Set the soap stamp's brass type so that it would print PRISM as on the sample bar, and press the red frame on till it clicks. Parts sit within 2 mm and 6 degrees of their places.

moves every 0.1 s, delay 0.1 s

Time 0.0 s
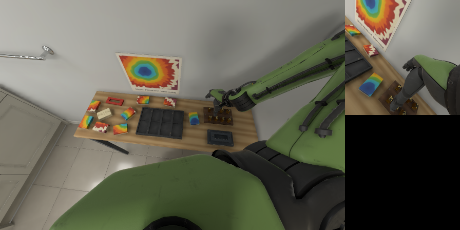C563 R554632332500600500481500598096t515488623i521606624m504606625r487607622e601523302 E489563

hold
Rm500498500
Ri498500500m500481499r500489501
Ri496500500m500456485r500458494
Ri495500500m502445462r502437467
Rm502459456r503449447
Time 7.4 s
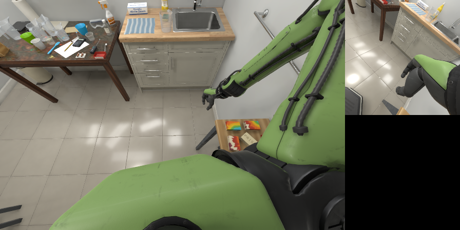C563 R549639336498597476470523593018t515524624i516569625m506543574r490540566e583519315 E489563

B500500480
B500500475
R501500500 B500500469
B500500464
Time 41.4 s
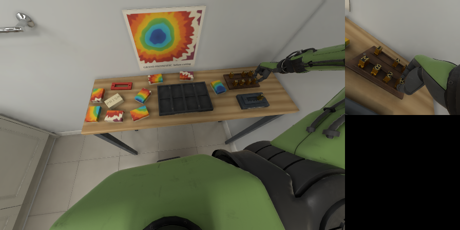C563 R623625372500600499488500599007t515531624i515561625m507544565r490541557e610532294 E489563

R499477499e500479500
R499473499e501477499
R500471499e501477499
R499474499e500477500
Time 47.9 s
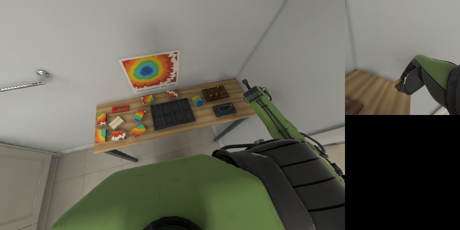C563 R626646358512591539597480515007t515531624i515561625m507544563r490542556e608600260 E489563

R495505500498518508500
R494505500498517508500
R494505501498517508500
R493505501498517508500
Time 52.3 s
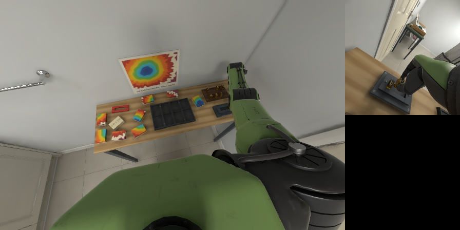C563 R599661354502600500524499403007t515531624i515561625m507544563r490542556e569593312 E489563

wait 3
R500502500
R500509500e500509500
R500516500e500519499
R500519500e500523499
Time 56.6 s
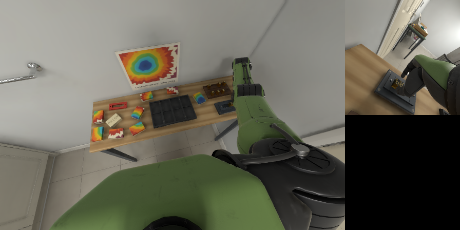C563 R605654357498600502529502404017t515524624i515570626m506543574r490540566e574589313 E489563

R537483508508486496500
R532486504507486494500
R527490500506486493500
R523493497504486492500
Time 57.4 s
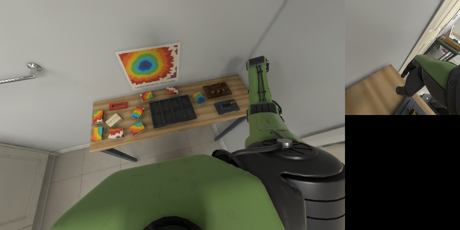C563 R628646358510598519565508424017t515524624i515570626m506543574r490540566e587598297 E489563

R514510493503486491500
R514511494503487492500
R512511496503489494500
R509509498503492496500
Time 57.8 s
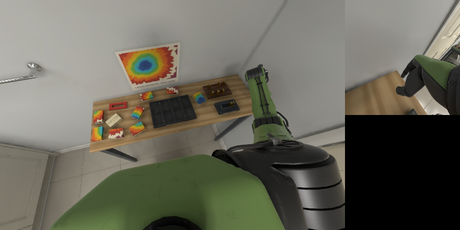C563 R635650355518595527581501441017t515524624i515570626m506543574r490540566e594604283 E489563

R505505499502495498500
R501501500
R500500500500500500500
hold
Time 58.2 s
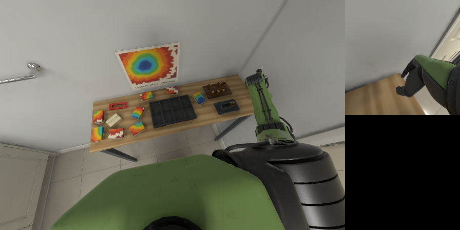C563 R637652355519594530584500446017t515524624i515570626m506543574r490540566e595604281 E489563

B500500502
B503500512
B508500530
R498500502 B513501548
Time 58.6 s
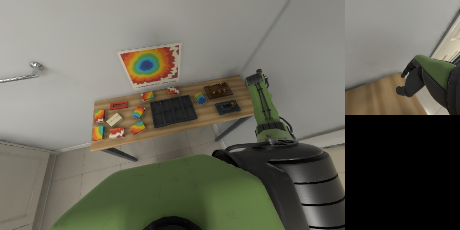C563 R637652356519594530584501446017t515524624i515570626m506543574r490540566e594604283 E489563

R497500504 B515501558
B515501558
B513501548
B509500532
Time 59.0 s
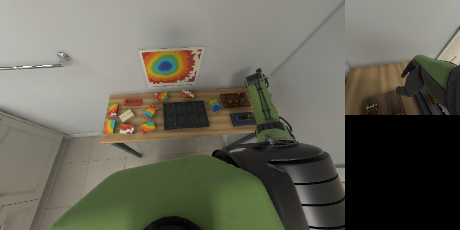C563 R637652355519594530584500446017t515524624i515570626m506543574r490540566e595604281 E489563

B504500513
R502500498
hold
hold
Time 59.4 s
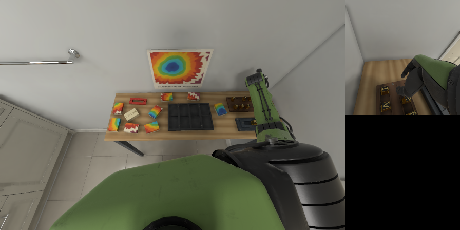C563 R637652355519594530584500446017t515524624i515570626m506543574r490540566e595604282 E489563

hold
hold
R500500500500496498500
R501501499501491497500
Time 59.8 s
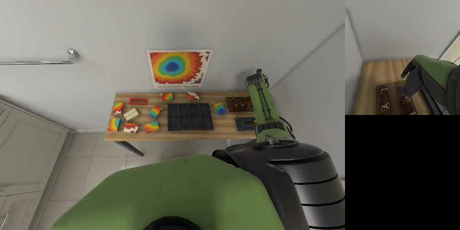C563 R637652355519593530585500448017t515524624i515570626m506543574r490540566e596604280 E489563

R502501498502487495500
R502500498502484494500
R503499498502483493500
R504497499502483493500
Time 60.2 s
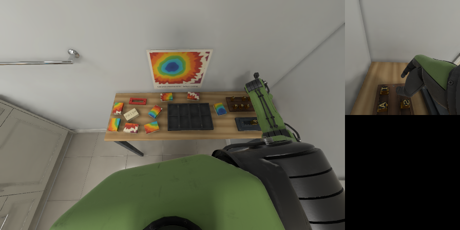C563 R638652355519591537594493467017t515524624i515570626m506543574r490540566e601604271 E489563

R503496499502482493500
R503496499502482493500
R504495500501482493500
R504494501501482494500
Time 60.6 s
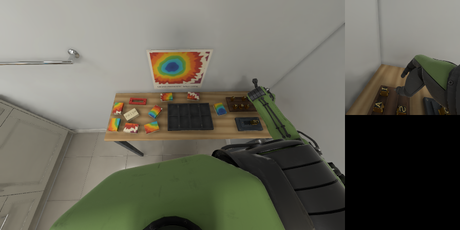C563 R640650355518588544598484493017t515524624i515570626m506543574r490540566e608599262 E489563

R504493501501482494500
R504493501500482494500
R503492502500482494500
R503492502499482495500
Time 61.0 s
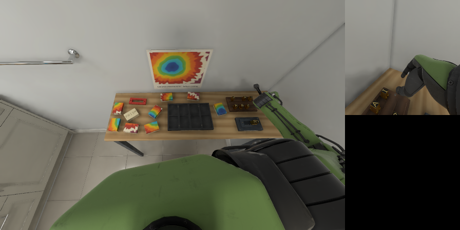C563 R641647356513587548595475519017t515524624i515570626m506543574r490540566e615590256 E489563

R503492503499482495500
R502491504498482496500
R502491504497482496500
R502491504497482496500
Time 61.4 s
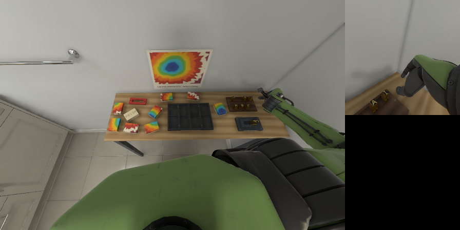C563 R642643357506587548584469545017t515524624i515570626m506543574r490540566e621577256 E489563

R502490505496482497500
R501490506495482497500
R501490506494482497500
R500490506494482498500
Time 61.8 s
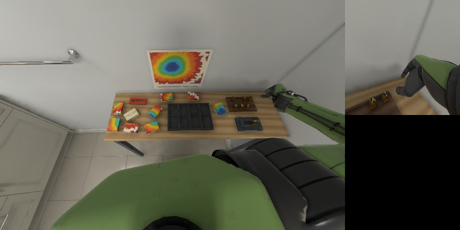C563 R642639359498590543567470567017t515524624i515570626m506543574r490540566e625564260 E489563

R500489507493482498500
R500488507493483498500
R500487507493483498500
R499486508492483497500
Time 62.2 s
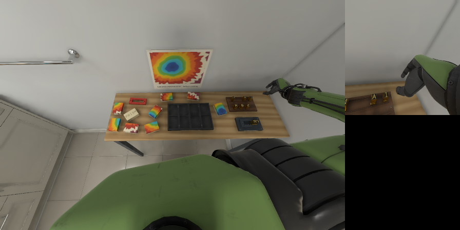C563 R642634362491594532546476585017t515524624i515570626m506543574r490540566e624552268 E489563

R498485508491483497500
R497484508491484498500
R497483508491484498500
R497481508491484497500
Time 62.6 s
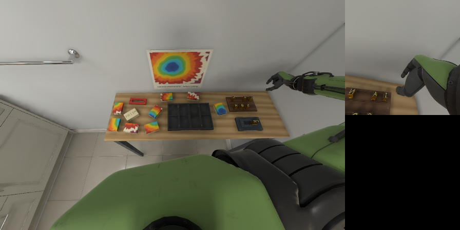C563 R641628365488598517523486596017t515524624i515570626m506543574r490540566e621542278 E489563

R496480508490484497500
R494480508490484497500
R494482507492487497500
R495486505494490498500
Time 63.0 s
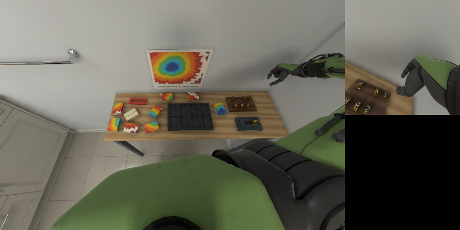C563 R639620367491600501500499600017t515524624i515570626m506543574r490540566e615536288 E489563

R497492502
hold
R501499499500500500500
hold
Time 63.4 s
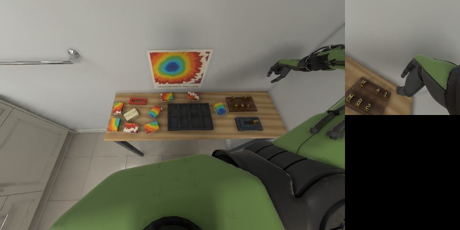C563 R639618368492600498496502600017t515524624i515570626m506543574r490540566e614535290 E489563

R500500500
hold
R499504500e500503500
R499509500e500509500
R500516500e500516500
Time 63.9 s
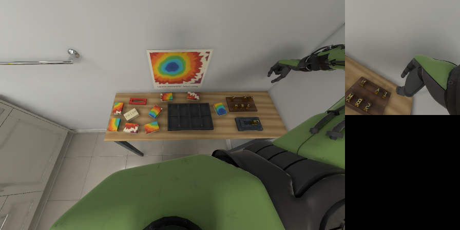C563 R639618368492600498496502600017t515524624i515570626m506543574r490540566e614536290 E489563

R501521500e500521500
R501526501e500523500
R500527501e500523500
R500526501e500523500
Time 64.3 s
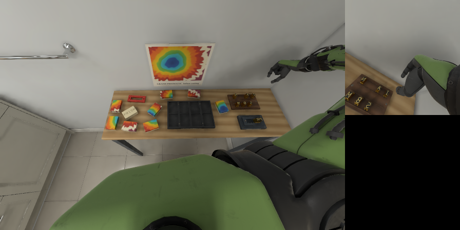C563 R639619368492600498496502600017t515524624i515570626m506543574r490540566e614537290 E489563

R500524501e500523500
R500523501e500522500
R500523501e500522500
R500523501e500522500
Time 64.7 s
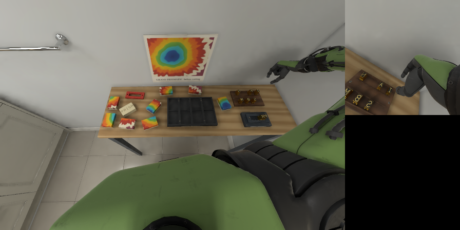C563 R639619368493600498496502600017t515524624i515570626m506543574r490540566e614536290 E489563

R500523501e500522500
R500523501e500522500
R501523501e500522500
R501522501e500522500
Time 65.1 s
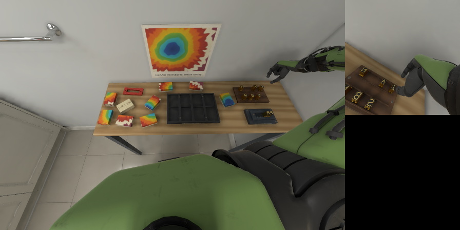C563 R638619368492600498496502600017t515524624i515570626m506543574r490540566e614536290 E489563

R500518501e500521500
R500511501e500515500
R500504500
hold
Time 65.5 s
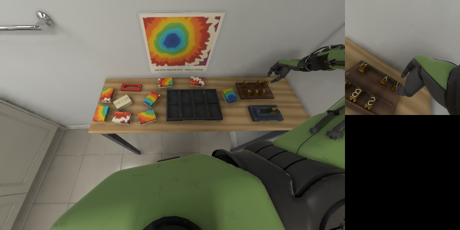C563 R639618368492600498496502600017t515524624i515570626m506543574r490540566e614535290 E489563

R499500499
hold
hold
R499505499501500499500
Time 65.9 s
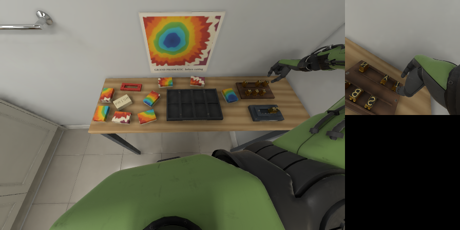C563 R639618368492600498496502600017t515524624i515570626m506543574r490540566e614535290 E489563

R497510499501500498500
R497513499501501496500
R498514500501501495500
R499513500500500495500
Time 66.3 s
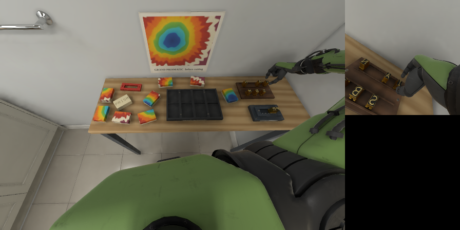C563 R638623368497600499497501600017t515524624i515570626m506543574r490540566e614536290 E489563

R499510500500500495500
R499506500
hold
hold
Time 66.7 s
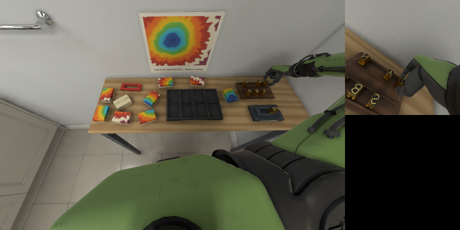C563 R638626368501600499497501600017t515524624i515570626m506543574r490540566e614536290 E489563

Rt500504500i500495500
hold
Rt500504500i500494500
Rt500504500i500494500
Rt500504500i500494500
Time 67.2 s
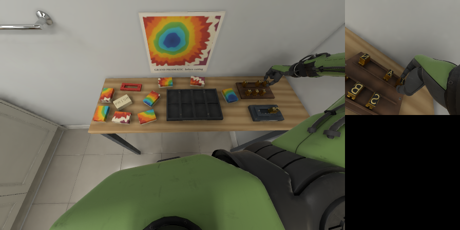C563 R638626368501600499497501600010t515529624i516564626m506543574r490540566e614536290 E489563

Ri500493500
Rt500501500i500496499
Rt500505498i501492497m500500499r500500499
Rt501510497i502489496m500500497r500500497
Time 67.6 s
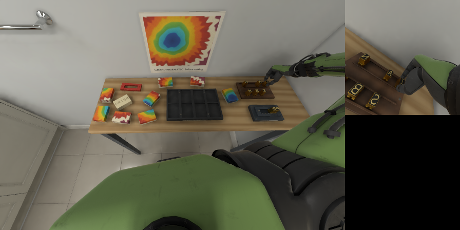C563 R638626368501600499497501600008t515529624i515561626m506543574r490540566e614536290 E489563

Rt501512497i502489496
Rt501512497i502488496m500500497r500500497
Rm500500497r500500497
Rm500500497
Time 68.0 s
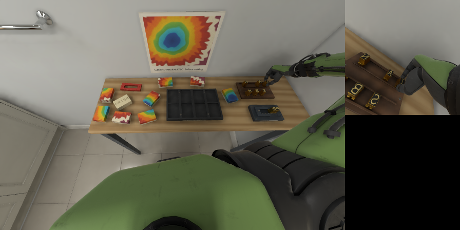C563 R638626368501600499497501600007t515530624i516560626m506544570r490540562e614536290 E489563

Rm500500497r500500497
hold
Rm500500497r500501497
hold
Rm500500497
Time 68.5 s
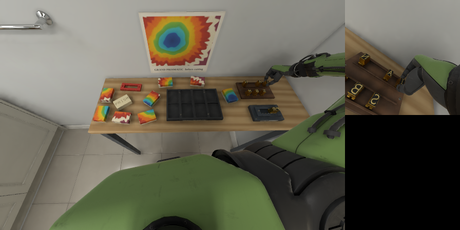C563 R638626368501600499497501600007t515530624i516560626m506544567r490541558e614536290 E489563

Rm500500497r500501499
hold
hold
R500498499m500501499r500501499
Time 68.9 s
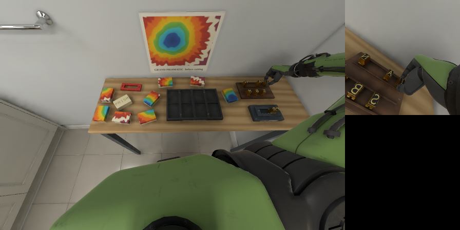C563 R638626368501600499497501600007t515530624i516560626m506544564r490542557e614536290 E489563

R500491499e500492500
R500482500e500483500
R499475500e500478500
R499474499e500477500
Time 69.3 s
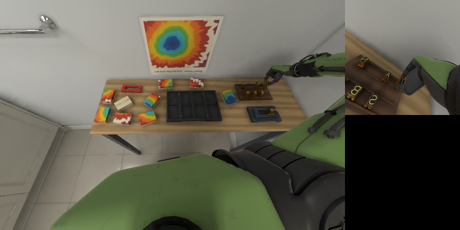C563 R638625368501600499497501600008t515530624i516560626m506545563r490543556e614538290 E489563

R499478499e500478500
R500485499e500483500
R500493500
hold
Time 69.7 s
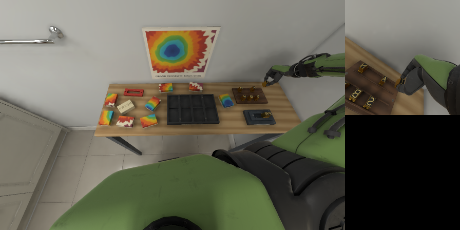C563 R638626367501600499497501600008t515530624i516560626m506545563r490543556e614537290 E489563

R500500501
hold
hold
R491493502501496502500
R480487504502492505500
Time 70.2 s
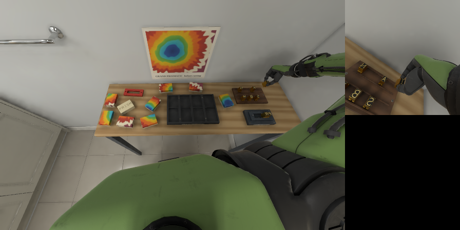C563 R638625368501600499496501600008t515530624i516560626m506545563r490543556e614536290 E489563

R467485504504489507500
R456486503505487507500
R449490502505487506500
R446495500505488505500
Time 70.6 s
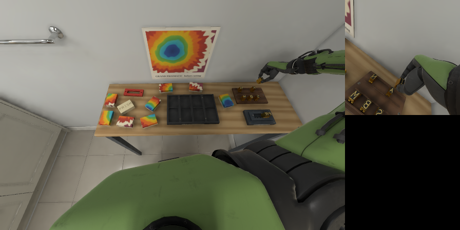C563 R622620370491599505479494598008t515530624i516560626m506545563r490543556e615533287 E489563

R446499498504490503500
R446500497503491501500
R445502494501492499500
R446505491500494497500
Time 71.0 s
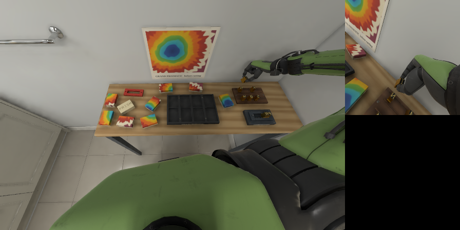C563 R599620369487599508466488593008t515530624i516560626m506545563r490543556e614530287 E489563

R447509488498495495500
R450511484496495493500
R459512484496495493500
R471510487497497494500
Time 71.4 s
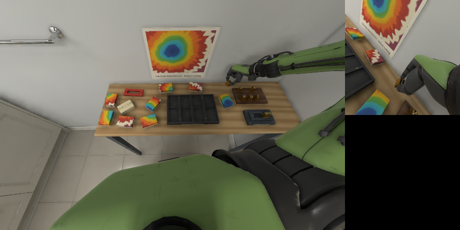C563 R577624363496600503457495590008t515530624i516560626m506545563r490543556e607524295 E489563

R485506492498499497500
hold
hold
hold
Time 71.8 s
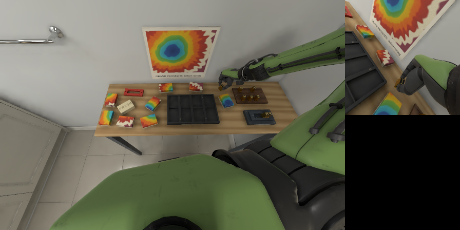C563 R572626360500600501456499590008t515530624i516560626m506545563r490543556e605522297 E489563

B500500499
B500500492
B500500477
R501500499 B500500460
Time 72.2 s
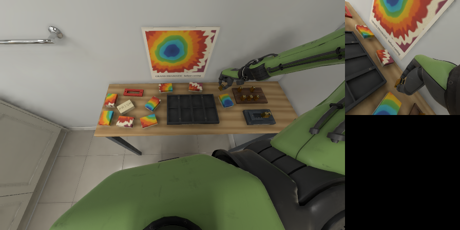C563 R572626360499600501456499590008t515530624i516560626m506545563r490543556e606522296 E489563

B500500447
B500500437
B500500431
R500499500 B500500430
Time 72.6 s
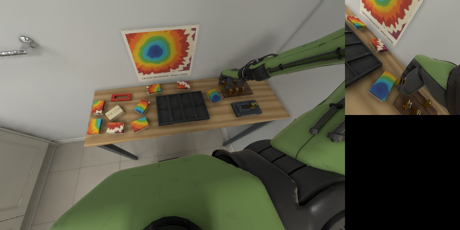C563 R572626360499600501456499590008t515530624i516560626m506545563r490543556e607522295 E489563

B500500432
B500500439
B500500450
B500500465
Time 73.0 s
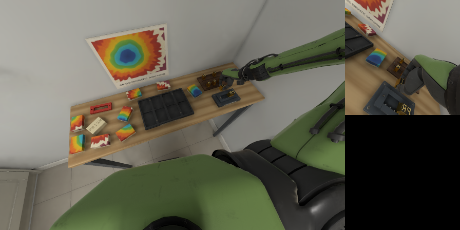C563 R572626360499600501456499590008t515530624i516560626m506545563r490543556e606522296 E489563

B500500481
R498500500
R498499500
hold
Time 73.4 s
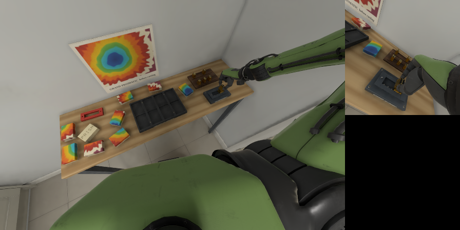C563 R572626360499600501456499590008t515530624i516560626m506545563r490543556e605522297 E489563

hold
R500500500
hold
hold
